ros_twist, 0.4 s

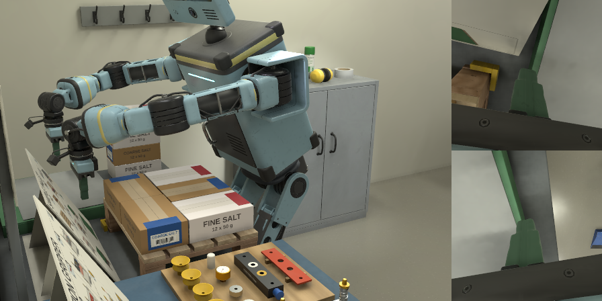R 539 -413 850, 2 3 -100, -7 -100 -3, 0. L 560 -14 852, 0 -3 -100, -7 -100 3, 0. Base. Camera 937 1412 1453, -50 -81 -31, -85 53 -1

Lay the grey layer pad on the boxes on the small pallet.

right_twist: {linear: {x: -0.002, y: 0.014, z: -0.062}, angular: {x: 0.00, y: 0.00, z: 0.00}}
right_gripper: {position: 0.000}
left_twist: {linear: {x: -0.002, y: -0.014, z: -0.066}, angular: {x: 0.01, y: 0.01, z: 0.00}}
left_gripper: {position: 0.000}
cmd_vel: {linear: {x: 0.000, y: 0.000}, angular: {z: 0.000}}
